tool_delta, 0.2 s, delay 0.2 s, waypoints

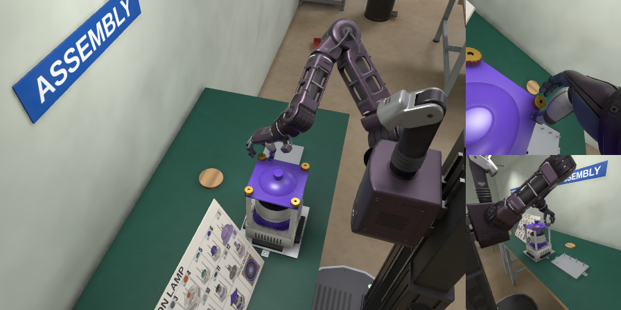R 56 869 775, 0 100 0, -92 0 40, 40, tips 12 13 104, 20 65 105, 5 66 106, -9 34 55, -18 33 49. Base. Camera 1124, -3 74 67, 100 3 0

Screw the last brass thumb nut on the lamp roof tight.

R500499498500500500501t499500500m499501500r500500500l500500500 B499500500
